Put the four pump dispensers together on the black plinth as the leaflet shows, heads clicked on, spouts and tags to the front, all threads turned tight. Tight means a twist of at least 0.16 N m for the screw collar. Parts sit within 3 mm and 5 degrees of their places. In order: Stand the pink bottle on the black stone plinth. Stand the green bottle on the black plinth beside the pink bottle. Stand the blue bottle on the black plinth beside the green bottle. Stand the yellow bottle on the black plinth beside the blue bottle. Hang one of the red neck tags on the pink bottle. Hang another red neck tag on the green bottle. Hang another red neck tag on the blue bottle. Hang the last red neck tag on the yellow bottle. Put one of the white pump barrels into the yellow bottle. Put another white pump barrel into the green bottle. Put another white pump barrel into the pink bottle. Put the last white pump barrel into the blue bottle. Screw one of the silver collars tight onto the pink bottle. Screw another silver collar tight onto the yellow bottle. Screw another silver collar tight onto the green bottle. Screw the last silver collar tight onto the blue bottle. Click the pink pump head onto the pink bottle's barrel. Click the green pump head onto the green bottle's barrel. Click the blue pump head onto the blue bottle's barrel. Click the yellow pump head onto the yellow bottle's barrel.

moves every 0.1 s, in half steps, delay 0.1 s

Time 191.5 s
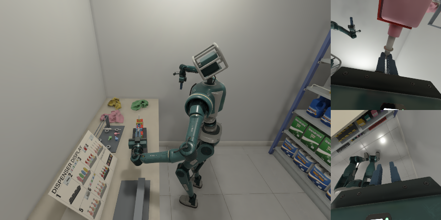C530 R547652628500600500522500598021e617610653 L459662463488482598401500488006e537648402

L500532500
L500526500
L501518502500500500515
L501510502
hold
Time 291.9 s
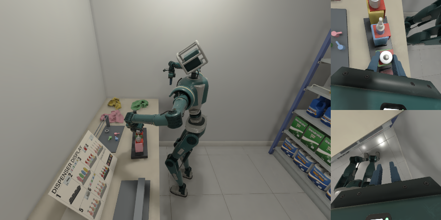C530 R521652657500600500521500598021e590611682 L457678483515585551596501470033e517613425

L501502497500578500500
L501502497500580500500
L501502497498580501500
L500502496498580501500
L500502496500580500500
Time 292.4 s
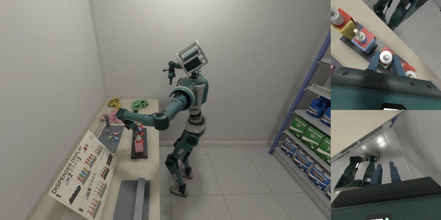C530 R521652657500600500521500598021e590611682 L458679483544585528553501415033e500621430

L500500496500578500500
L500500496498576501500e460512526
L498500497498574501500
L498500497498570501500
L498500497500566500500
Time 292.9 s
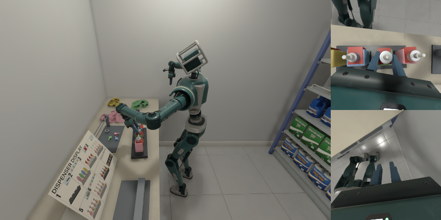C530 R521652657500600500521500598021e590610682 L458679482551586493486501401033e488625438

L498498497500560500500
L498498497498554501500
L498500497498534501500
L499500498
hold
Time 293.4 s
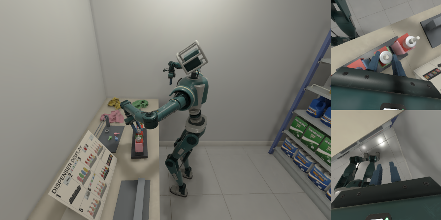C530 R521652657500600500521500598021e590610682 L458679481543586472445501417033e484627441

hold
L499500498498498501513
hold
hold
hold
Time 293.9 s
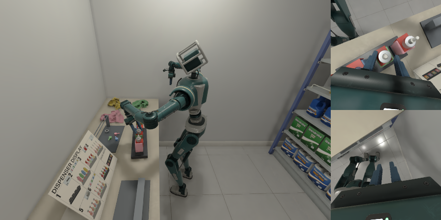C530 R521652657500600500521500598021e590610682 L457679481543586472446500416046e484627441

L501498502501486502500
L501498502502456503500
L501498502503432505500
L501500502503424508500
L500502504501420509500
